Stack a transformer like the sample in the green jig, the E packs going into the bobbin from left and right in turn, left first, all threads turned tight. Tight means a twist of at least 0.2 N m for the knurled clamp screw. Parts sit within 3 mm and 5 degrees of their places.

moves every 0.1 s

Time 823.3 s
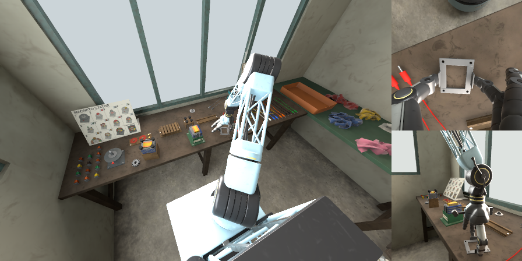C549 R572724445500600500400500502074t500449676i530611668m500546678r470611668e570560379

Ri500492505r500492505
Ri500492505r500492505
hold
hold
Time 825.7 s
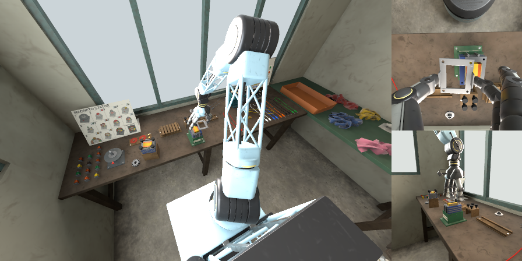C549 R515685429500600500405500469074t500449676i530600674m500546678r470600674e542529357

R469506490499495500500
R482509494499497501500
R492509497
R498506499
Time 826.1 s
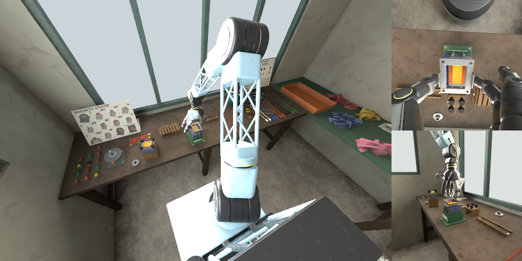C549 R505689426500600499407500464074t500449676i530600674m500546678r470600674e538531358

R500503500
hold
hold
hold
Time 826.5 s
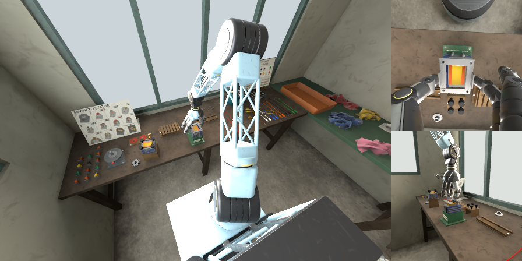C549 R505689426500600499407499464074t500449676i530600674m500546678r470600674e538531359

hold
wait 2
R499502500
R499504500
R499506500
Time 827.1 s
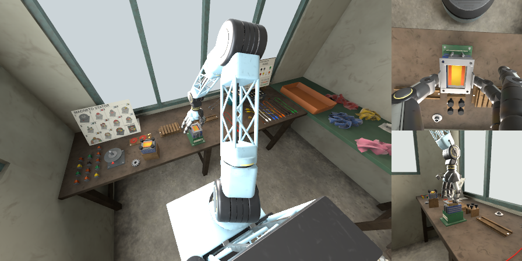C549 R505690426500600500407499464074t500449676i530600674m500546678r470600674e538532360

R499507500
R499507500
R500506500
R500506499
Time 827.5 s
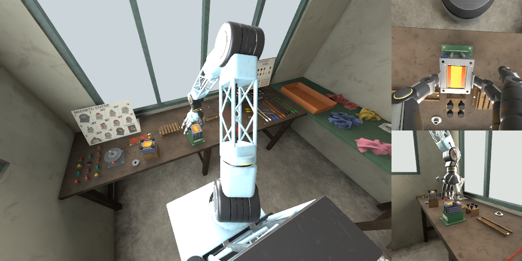C549 R505693426500600499407499464074t500449676i530600674m500546678r470600674e537533361

R500507499
R500506500
R500504500t500512499m500483497
Rt500504500m500494500
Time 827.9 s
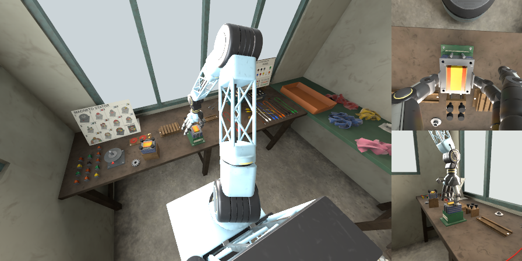C549 R505696426500600499407499464075t500449676i530600674m500546678r470600674e537534363

Rt500499500m500501500
hold
Rt500499500
Rt500499500m500501500
Rt500497500m500502500
Rt500493500i500508495m500508500r500508495
Rt500489500i500514491m500511500r500514491
Rt500489500i500515490m500512500r500515490
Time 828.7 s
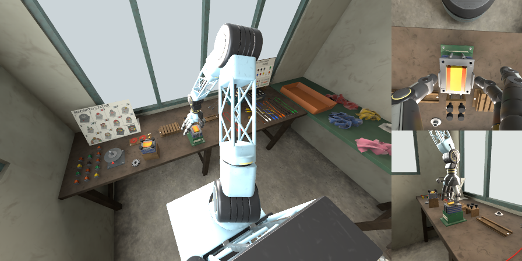C549 R505696426500600500407499464090t500442676i530606671m500555678r470606671e537534363

Ri500514490m500509500r500514490
Rt500496500i500512491r500512491
Ri500509493r500509493
hold
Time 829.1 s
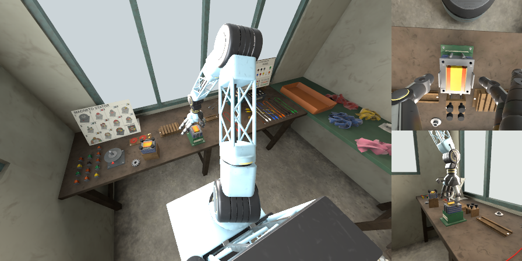C549 R505696426500600499407499464105t500435676i530622659m500563678r470622659e537534363

Ri500502498r500502498
Ri500501499r500501499
Ri500501499
Ri500503497r500503497
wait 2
R500497500
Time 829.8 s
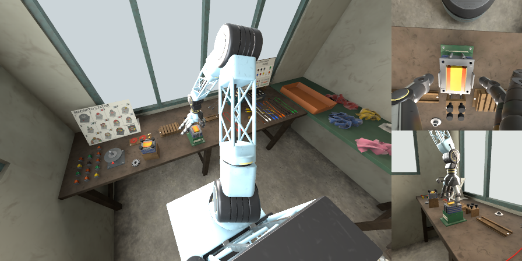C549 R505696426500600500407499464106t500435676i530623659m500563678r470623659e537534363

R499493501
R498487503500502500500
R495482508500506500500t500502500i500502498m500499500r500502498
R489482518500513500500t500505500m500495500
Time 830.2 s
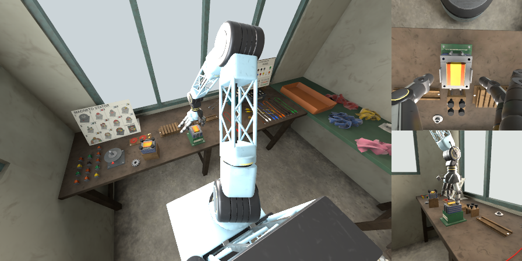C549 R504691427500600500405499467105t500435676i530622659m500563678r470622659e536532361

R483487528500520500500t500509500m500492500
R477495538500526500500t500511500m500489500
R474499543500530500500m500488500
R473502543500530499500t500506500m500488500
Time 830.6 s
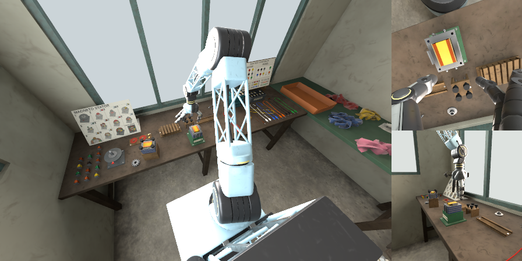C549 R495687442499600499400499503085t500444676i530621660m500553678r470621660e528538365

R475504541501528499500t500505500m500488500
R479510533501523500500t500505500m500488500
R485516525501517500500t500508500m500488500
R493523514501510500500t500510500m500488500
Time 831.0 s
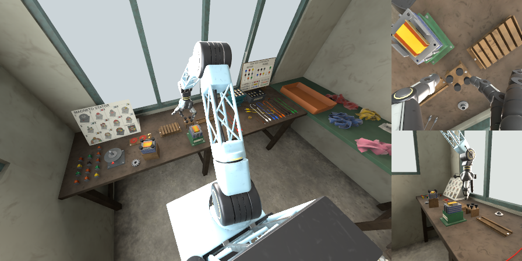C549 R487690455500600499406500534069t500449676i530621660m500540678r470621660e518548373

R497525506t500512500m500494500
R500520501t500512500m500495500
R500512500501500500500t500512500m500496500
R500506499t500501499m500496499
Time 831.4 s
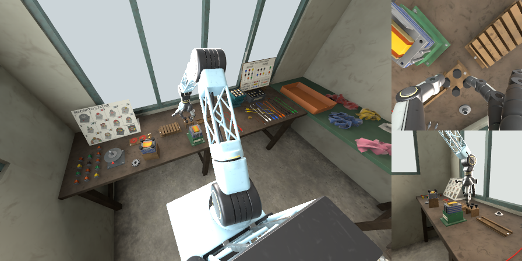C549 R485700458500600500408500540046t500462676i530621660m500531678r470621660e516553377

Rt500505498i500501499m500489497r500501499
R501500500t500503500i500503497m500499500r500503497
Rt500504500
Rt500504501
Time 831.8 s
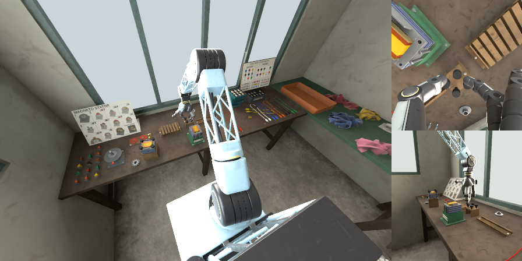C549 R486700458500600500408500540037t500466676i530620661m500526678r470621661e516553377

Rt500502500m500498500
Rt500506498i500501499m500490497r500501499
Rt500501500i500505496m500501500r500505496
hold
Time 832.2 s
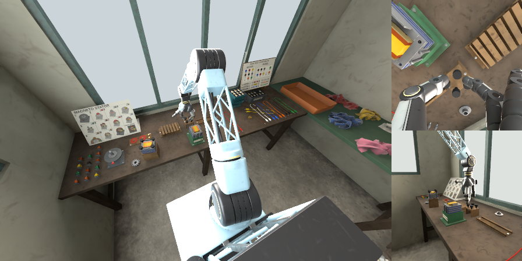C549 R486700457500600500408500540029t500470675i530620661m500522676r470620661e516553377

R500502500t500499501i500505496r500505496
R500504500i500504496r500504496
R499507500i500502498r500502498
R499510500
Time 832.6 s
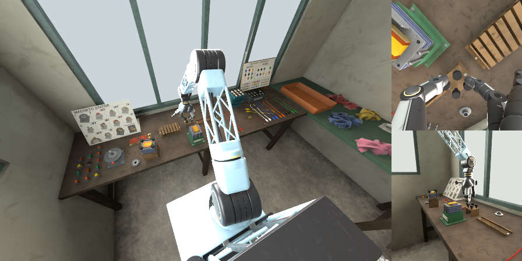C549 R485702457500600500408500540036t500469676i530624657m500528678r470624657e516554377

R500511500
R500511500
R500509500
R499506500
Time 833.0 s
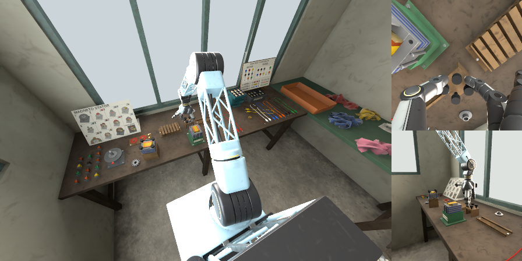C549 R485706457500600500408500540036t500469676i530625657m500528678r470625657e515557379

R500502500
hold
Rt500502500m500499500
R500500500t500505500m500495500
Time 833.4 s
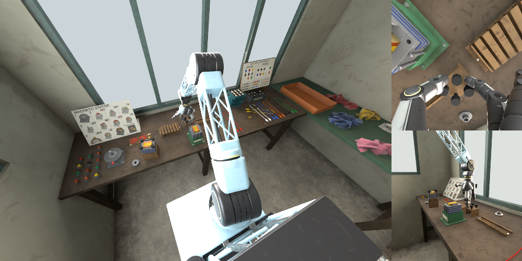C549 R485707458500600500408500540035t500470676i530625657m500528678r470625657e515557379

Rt500508500m500492500
Rt500505500m500496500
Rt500505500m500495500
Rt500501500m500499500
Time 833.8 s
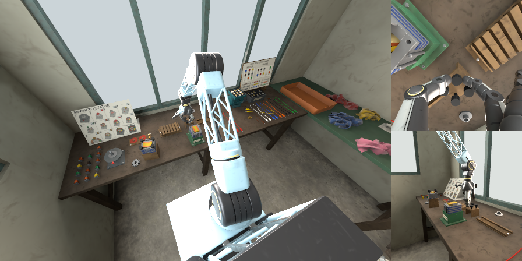C549 R485707458500600500408500540023t500476676i530625657m500522678r470625657e515557379

Rt500504499i500498502m500493498r500498502
Rt500507498i500493506m500488496r500493506
Rt500510496m500484494
Ri500493506m500486495r500493506
Rt500511497i500492506m500485495r500492506
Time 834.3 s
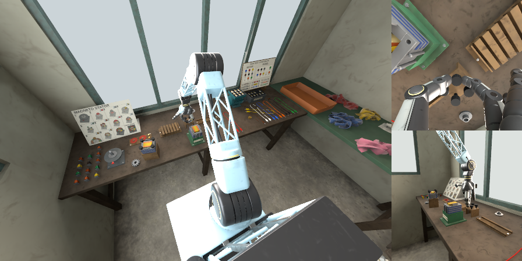C549 R485707457500600500408500540019t500477675i530618662m500520677r470618662e515557379

Rt500510497i500492506r500492506
Ri500492506r500492506
Ri500492505r500492505
R500499500
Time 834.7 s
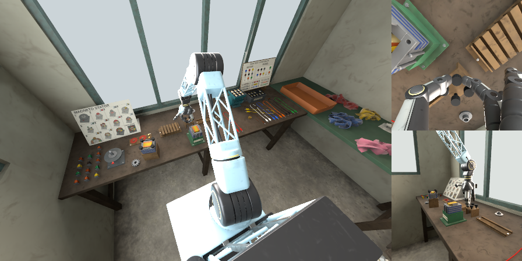C549 R485707458500600500408500540019t500478675i530610669m500520678r470610669e515557379

R500497500
R500492500i500495502r500495503
R500488500i500494503r500494503
R500482500
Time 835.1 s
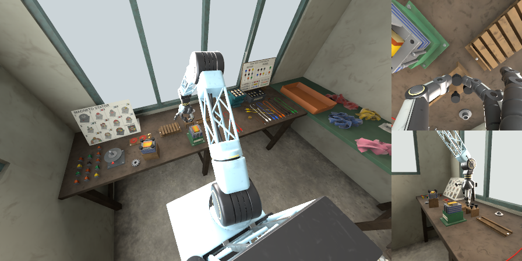C549 R485704458500600500408500540019t500478675i530602673m500520678r470603673e515556378

R500477499i500494503
R501471499i500495502r500496502
R501467497
R503463494
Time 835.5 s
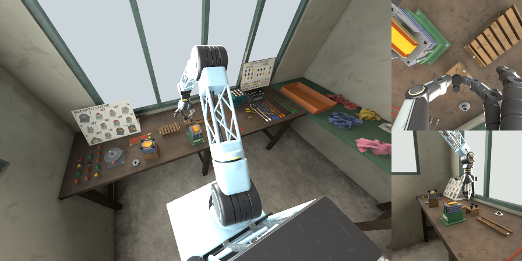C549 R485695457500600500408500540019t500478675i530596676m500520678r470598675e517549374

R504459490499499500500
R507460483499495500500
R509465477500490500500
R513477469500483500500e513472474
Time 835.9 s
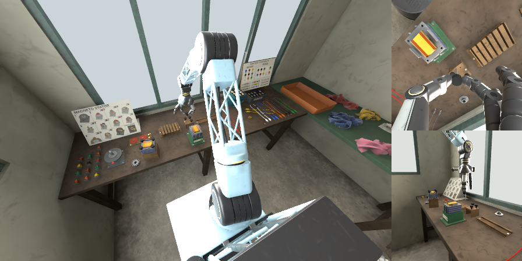C549 R488678452500600500407500536019t500478675i530595676m500520678r470597676e521537364

R516486463499477500500
R517493460499474499500
R517495460499473499500
R517496458499473500500
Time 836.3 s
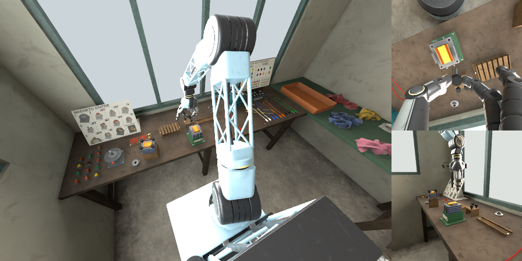C549 R495672434500600501400500498019t500478675i530595676m500520678r470597676e528527353

R518496459499474500500
R517499463499479500500
R514503467499484500500
R509508476499491500500
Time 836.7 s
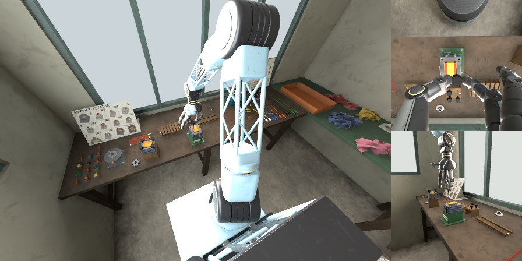C549 R502672418500600501406500466019t500478675i530595676m500520678r470597676e535520344

R506511485
R503511494
R501509498
hold
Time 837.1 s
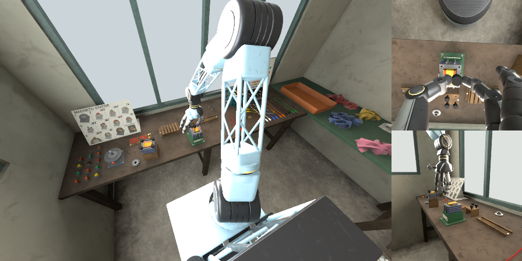C549 R503676414500600500407500464019t500478675i530595676m500520678r470597676e536520345

hold
hold
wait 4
R500501500
R499501499
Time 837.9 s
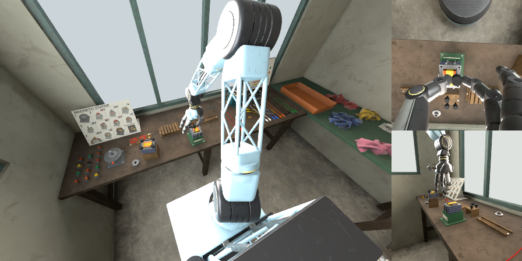C549 R503677414500600500407500464019t500478675i530595676m500520678r470597676e536521345

R498502499
R497502498500500501500
R496503498
R497503499500500501500
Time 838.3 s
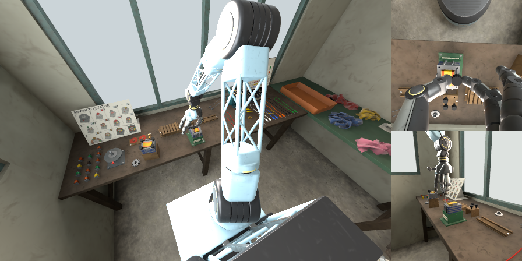C549 R502678414499600500407499464019t500478675i530595676m500520678r470597676e535521346

R497503499
R499504499
R500504500
R500505500
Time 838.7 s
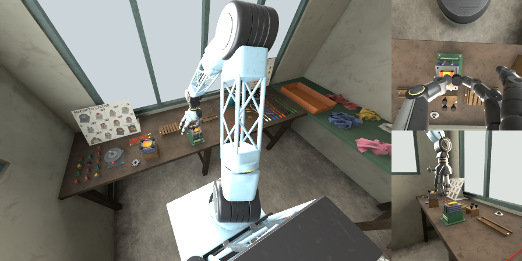C549 R501680414499600500407499464019t500478675i530595676m500520678r470597676e535522347

R500505500
R500505500
R500506500
R500506500
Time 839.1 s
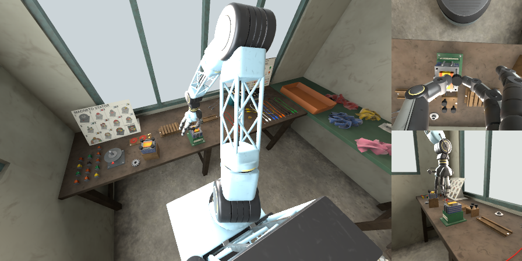C549 R501682414499600500407499464019t500478675i530595676m500520678r470597676e535523348

R500506500
R500505500
R500505500
R500505500
